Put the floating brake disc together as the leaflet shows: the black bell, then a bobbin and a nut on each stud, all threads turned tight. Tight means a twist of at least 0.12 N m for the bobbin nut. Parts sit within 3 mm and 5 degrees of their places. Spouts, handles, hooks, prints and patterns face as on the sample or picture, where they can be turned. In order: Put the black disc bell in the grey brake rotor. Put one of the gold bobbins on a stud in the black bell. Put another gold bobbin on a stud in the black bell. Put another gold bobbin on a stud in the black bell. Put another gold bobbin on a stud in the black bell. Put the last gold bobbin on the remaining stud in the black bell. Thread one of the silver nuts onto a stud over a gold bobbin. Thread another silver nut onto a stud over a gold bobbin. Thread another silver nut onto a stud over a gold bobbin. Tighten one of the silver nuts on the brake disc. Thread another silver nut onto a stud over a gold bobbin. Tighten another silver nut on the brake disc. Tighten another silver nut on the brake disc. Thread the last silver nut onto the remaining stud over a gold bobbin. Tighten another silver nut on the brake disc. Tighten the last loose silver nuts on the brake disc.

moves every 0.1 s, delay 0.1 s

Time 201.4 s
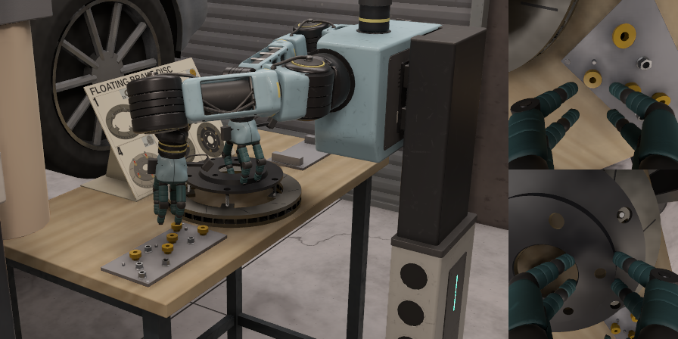C519 R499650661504600497550496413040t518473630i519529631m481529631r481472631e543582723 L458657623490599497525500403034t519526631i519475631m481475631r481525631e465577552

R501511500i497454474m497454474r497545474
R501510500i497454474m497454474r497545474
R501506501i497454474m497454474r497545474
R502503501i497454474m497454474r497545474
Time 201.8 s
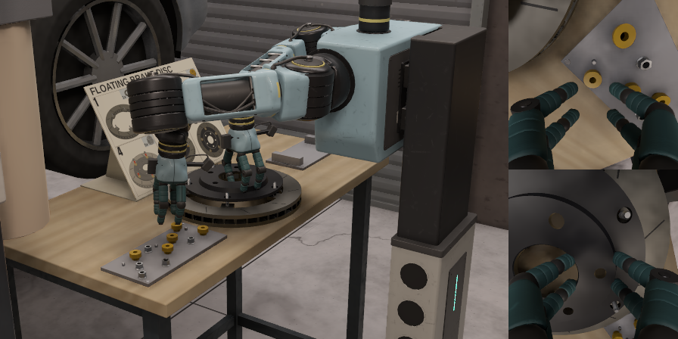C519 R499655661504600497550496413040t518473630i519529631m481529631r481472631e543584722 L458657623490599497525500403034t519526631i519475631m481475631r481525631e465577552

R502500500i497454474m497454474r497545474
Ri497454474m497454474r497545474
Ri497454474m497454474r497545474
Ri497454474m497454474r497545474
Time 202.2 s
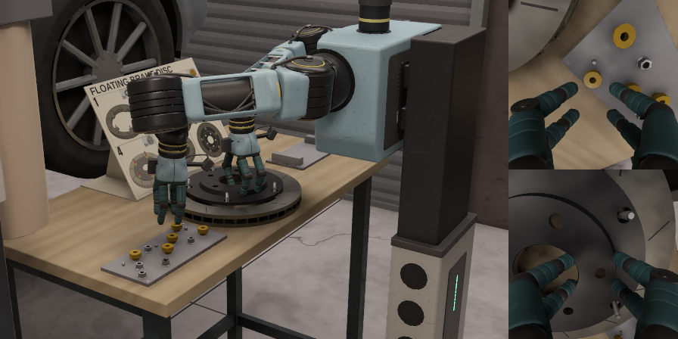C519 R499656661504600497550496413040t518473630i519529631m481529631r481472631e543585722 L458657623490599497525500403034t519526631i519475631m481475631r481525631e465577552

Ri497454474m497454474r497545474
Ri497454474m497454474r497545474
Ri497454474m497454474r497545474
R502497501i497454474m497454474r497545474
R502497502i497454474m497454474r497545474
Ri497454474m497454474r497545474
Ri497454474m497454474r497545474
Ri497454474m497454474r497545474
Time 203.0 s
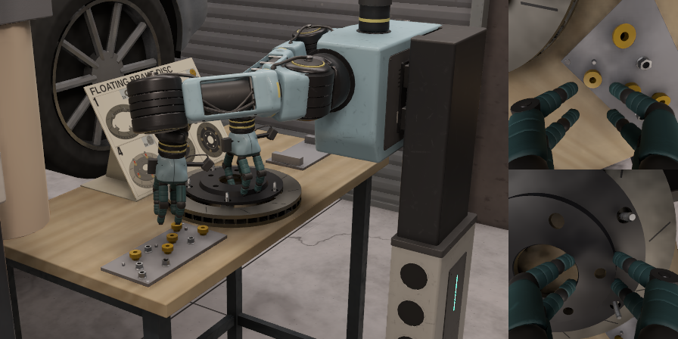C519 R499656662504600497550496413040t518473630i519529631m481529631r481472631e543585722 L458657623490599497525500403034t519526631i519475631m481475631r481525631e465577552

Ri497454474m497454474r497545474
Ri497454474m497454474r497545474
R501498499i497454474m497454474r497545474
Ri497454474m497454474r497545474
R501499499i497454474m497454474r497545474
R501500500t502529489i497454474m497454474r497545474
R501501500i497454474m497454474r497545474
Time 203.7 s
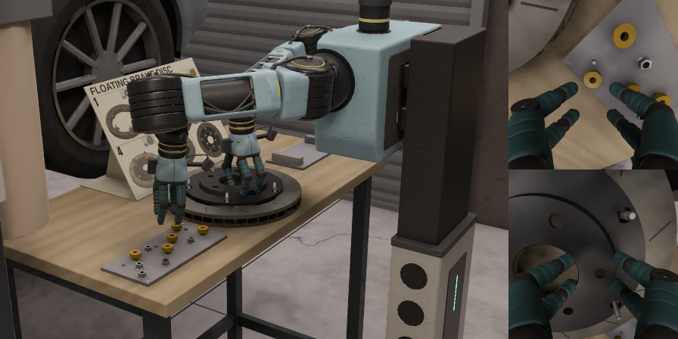C519 R499657662504600497550496413040t518473630i519529631m481529631r481472631e543585722 L458657623490599497525500403034t519526631i519475631m481475631r481525631e465577552

R501500500i497454474m497454474r497545474
R501499500i497454474m497454474r497545474
Ri497454474m497454474r497545474
Ri497454474m497454474r497545474
Ri497454474m497454474r497545474
Ri497454474m497454474r497545474
Ri497454474m497454474r497545474
Ri497454474m497454474r497545474 L501503500
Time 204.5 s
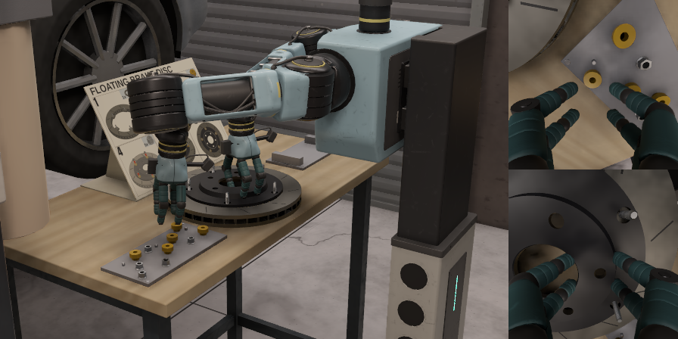C519 R499658661504600497550496413040t518473630i519529631m481529631r481472631e543586722 L458657623490599497525500403034t519526631i519475631m481475631r481525631e465577552

Ri497454474m497454474r497545474 L501510500
Ri497454475m497454474r497545474 L501515500
Ri497454475m497454474r497545474 L501515500
Ri497454475m497454474r497545474 L501510500
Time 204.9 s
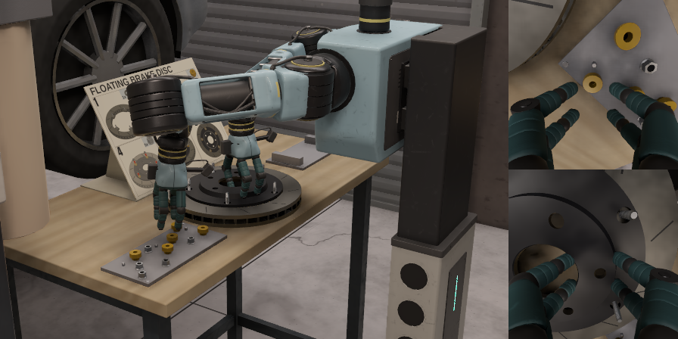C519 R499658661504600497550496413040t518473630i519529631m481529631r481472631e543586722 L457661623490599497525500403034t519526631i519475631m481475631r481525631e464579553

Ri497454475m497454474r497545474
Ri496454475m497454474r497545474 L502501500
Ri496454475m497454474r497545474
Ri496454475m496454474r497545474
Ri496454475m496454474r496545474
Ri496454475m496454474r496545474
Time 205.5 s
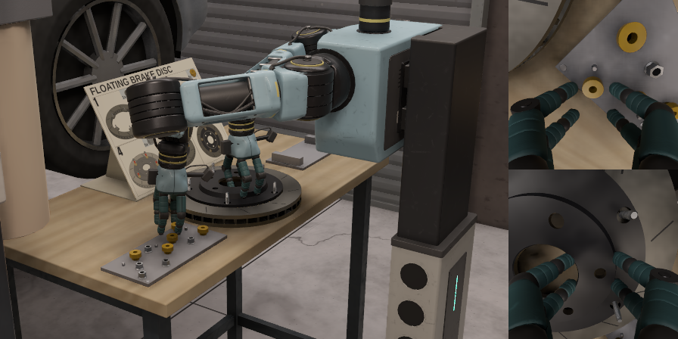C519 R499658662504600497550496413040t518473630i519529631m481529631r481472631e543586722 L458663623490599497525500403034t519526631i519475631m481475631r481525631e464579553

Ri496454475m496454474r496545474
Ri496454475m496454474r496545474 L502498500
Ri496454475m496454474r496545474
Ri496454474m496454474r496545474
Ri496454474m496454474r496545474 L502499500
Ri496454475m496454474r496545474
Ri496454475m496454474r496545474
R502501500500500500500t501522492i498463483m498463483r498537483 L502499500500499500500t500495500i500505500m500505500r500495500
R502500500t501508499i499486497m499486497r499514497
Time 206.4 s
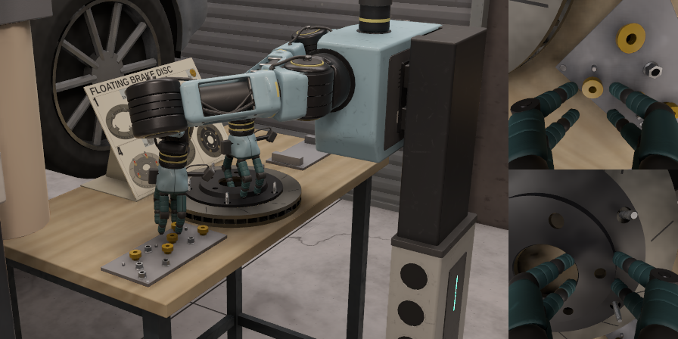C519 R499658661504600497550495413040t518473630i519529631m481529631r481472631e543586722 L458663623490599497526500403033t519525631i519475631m481475631r481525631e464579553

R502499500t500499500i500501500m500501500r500499500 L502500501500499500500t500495500i500505500m500505500r500495500
Rt500497500i500503500m500503500r500497500 L501500501t500495500i500505500m500505500r500495500
R501498500t500495500i500505500m500505500r500496500 Lt500492497i500512496m500512496r500488496
R501494500t501492500i500508500m500507500r500493500 Lt500497500i500503500m500503500r500497500
